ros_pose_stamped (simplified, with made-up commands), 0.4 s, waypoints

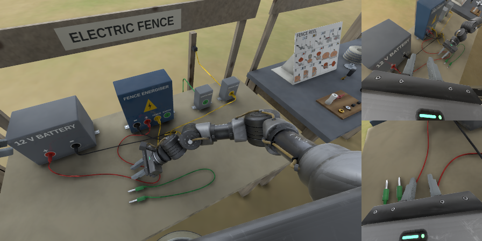R 439 95 23, -3 82 -57, 100 3 0, 30. L 457 374 299, 51 -64 -57, -79 -62 -1, 30. Base. Camera 125 -19 679, 62 -16 -77, -25 -97 0
right_pose: {position: {x: 0.4394, y: 0.0951, z: 0.0226}, orientation: {x: -0.618, y: -0.636, z: -0.322, w: 0.333}}
right_gripper: {position: 0.0304}
left_pose: {position: {x: 0.4574, y: 0.3736, z: 0.2991}, orientation: {x: 0.798, y: -0.389, z: 0.416, w: 0.198}}
left_gripper: {position: 0.0304}
base: {forward: 0.0000, left: 0.0000, turn_left: 0.000}

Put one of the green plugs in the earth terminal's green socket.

right_pose: {position: {x: 0.3777, y: 0.0550, z: 0.0442}, orientation: {x: -0.618, y: -0.636, z: -0.322, w: 0.332}}
left_pose: {position: {x: 0.4567, y: 0.3749, z: 0.2986}, orientation: {x: 0.798, y: -0.389, z: 0.416, w: 0.198}}
base: {forward: 0.0001, left: 0.0000, turn_left: 0.000}
